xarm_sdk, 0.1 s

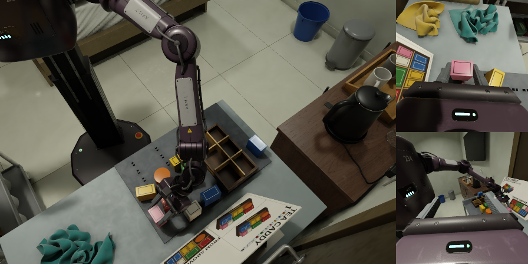R 320 -98 477, -8 99 -7, 99 8 -11, 110. L 618 223 110, 25 -69 -68, -94 -34 0, 50. Base. Camera 845 272 1015, -46 16 -87, 29 96 2
right.set_servo_cartesian([319.6, -97.9, 476.5, -121.2, -82.3, 35.8])
right.set_gripper_position(850)
left.set_servo_cartesian([617.8, 223.1, 110.4, -179.9, -47.1, -70.2])
left.set_gripper_position(384)
base.move(0.0, 0.0, 0.0)

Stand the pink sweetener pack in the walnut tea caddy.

right.set_servo_cartesian([319.2, -98.2, 476.6, -121.2, -82.3, 35.8])
left.set_servo_cartesian([616.7, 227.5, 157.0, -180.2, -47.0, -69.1])
left.set_gripper_position(357)
base.move(-0.2, 0.0, 0.0)
